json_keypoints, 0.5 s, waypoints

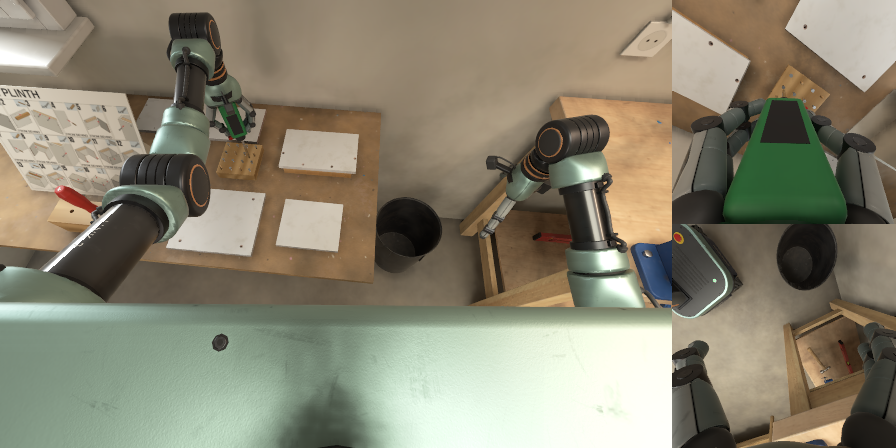R 444 -381 157, 4 -1 -100, 86 -50 4, 126, tips 0 -90 136, 12 89 137, -12 89 137. L 657 268 182, -2 0 -100, -42 91 0, 35, tips 0 26 145, 12 -26 146, -12 -26 146. Base. Camera 116 0 744, 42 0 -91, 1 -100 0
{"right": {"points": [439.7, -379.5, 276.6, 381.1, -344.3, 153.9, 507.4, -417.7, 159.5], "thumb": [0.0, -90.2, 135.5], "index": [11.5, 88.7, 137.3], "middle": [-11.5, 88.5, 137.3]}, "left": {"points": [658.9, 268.9, 302.4, 645.5, 293.3, 182.5, 668.7, 243.5, 182.3], "thumb": [0.0, 26.2, 144.9], "index": [11.5, -26.1, 146.0], "middle": [-11.5, -25.6, 146.4]}, "base": [0.0, 0.0, 0.000]}

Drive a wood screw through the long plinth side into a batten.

{"right": {"points": [439.8, -379.6, 276.5, 381.2, -344.4, 153.7, 507.5, -417.8, 159.4], "thumb": [0.0, -90.2, 135.6], "index": [11.5, 88.7, 137.4], "middle": [-11.5, 88.4, 137.5]}, "left": {"points": [659.0, 269.3, 290.9, 648.5, 286.1, 170.9, 665.5, 249.6, 171.0], "thumb": [0.0, -17.0, 119.7], "index": [11.5, 5.9, 133.0], "middle": [-11.5, 10.4, 129.4]}}
